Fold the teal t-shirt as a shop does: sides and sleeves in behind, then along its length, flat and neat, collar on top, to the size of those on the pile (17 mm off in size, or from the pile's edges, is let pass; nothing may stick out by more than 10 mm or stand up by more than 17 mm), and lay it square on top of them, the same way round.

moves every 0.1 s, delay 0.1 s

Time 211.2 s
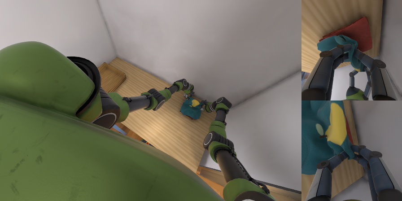C563 R623719351505578563557446562000t500488644i512506646m488503646e584640258 L595719369530593477586483548002t500511644i512492646m488492646e506633318

hold
R498497498
R498497498500500501500 L498497497499499500500
R497494496500499502500 L497494495497498499500
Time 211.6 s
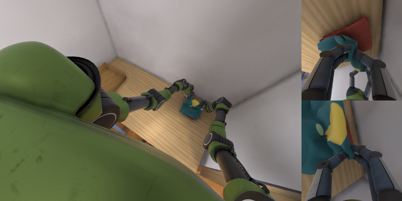C563 R623719351505578563557446562000t500488644i512506646m488503646e584640258 L595719369530593477586484548002t500511644i512492646m488492646e506634318

R496491494499499504500 L496491492496497498500
R494488491499498505500 L495488490494495498500
R493486490499498507500 L493486488493494498500
R492485489499498507500 L493485487492494497500
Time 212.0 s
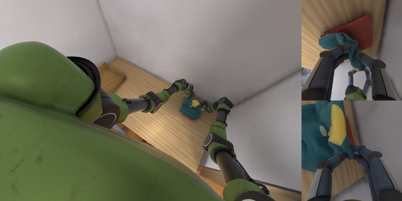C563 R622716349501578562559449563000t500488644i512506646m488503646e583641257 L594716366533591474584485553002t500511644i512492646m488492646e503637315

R492485490499498508500 L493485487492494497500
R492485489499498508500 L493485487492494497500
R492485489499498507500 L493485488493494497500
R492486488499498505500 L493486487494497497500
